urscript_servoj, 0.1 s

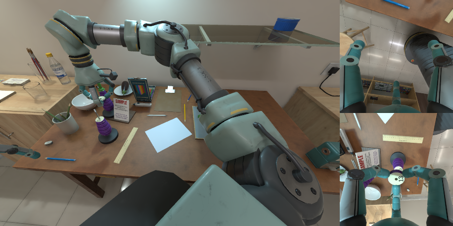R joints 109 20 -98 74 -112 116 94, 570 -113 236, 0 -1 -100, -16 99 -1, 31, tips 0 -24 132, 21 10 132, -21 12 131. L joints 108 41 -94 104 -114 116 -66, 479 201 210, 0 0 -100, 0 -100 0, 142, tips 0 82 147, 71 -41 147, -71 -41 147. Torso joints 257. Base. Head -41 43. Camera 89 -54 547, 55 -48 -69, -66 -75 0
servoj([1.9065, 0.3530, -1.7018, 1.2836, -1.9488, 2.0299, 1.6490]) # right
rq_move(198) # right
set_thumb([0.000, -0.024, 0.132]) # right
set_index([0.021, 0.010, 0.132]) # right
set_middle([-0.021, 0.012, 0.131]) # right
servoj([1.8816, 0.7131, -1.6391, 1.8092, -1.9865, 2.0201, -1.1454]) # left
rq_move(0) # left
set_thumb([0.000, 0.082, 0.147]) # left
set_index([0.071, -0.041, 0.147]) # left
set_middle([-0.071, -0.041, 0.147]) # left
set_torso([0.257])
set_base([0.000, 0.000, 0.0000])
set_head([-0.7189, 0.7513])

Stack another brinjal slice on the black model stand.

servoj([1.8653, 0.2234, -1.7184, 1.0882, -1.9442, 1.9957, 1.5286]) # right
rq_move(225) # right
set_thumb([0.000, -0.021, 0.130]) # right
set_index([0.016, 0.008, 0.129]) # right
set_middle([-0.015, 0.009, 0.129]) # right
servoj([1.8816, 0.7127, -1.6385, 1.8095, -1.9861, 2.0202, -1.1446]) # left
set_base([0.000, 0.000, 0.0004])
